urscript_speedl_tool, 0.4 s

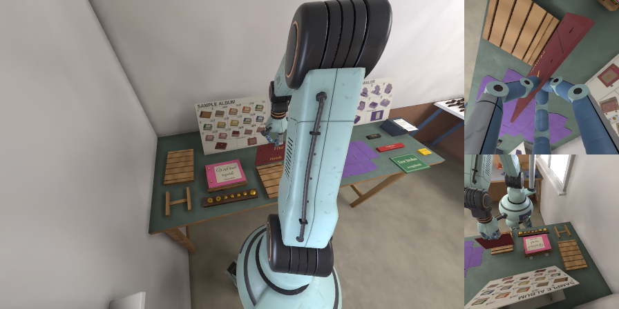R 204 524 520, 12 99 -6, -24 9 97, 0, tips 0 -11 146, 4 4 146, -6 4 145. Base. Head -43 50. Camera 731, 0 76 65, 100 0 0

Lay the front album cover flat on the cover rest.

speedl(in_tool([0.006, -0.006, -0.239, 0.02, -0.04, -0.14]), a=5)
rq_move(209)
set_thumb([0.000, 0.000, 0.000])
set_index([0.000, 0.000, 0.000])
set_middle([0.000, 0.000, 0.000])
set_base([0.000, 0.000, 0.000])
set_head([0.00, 0.00])
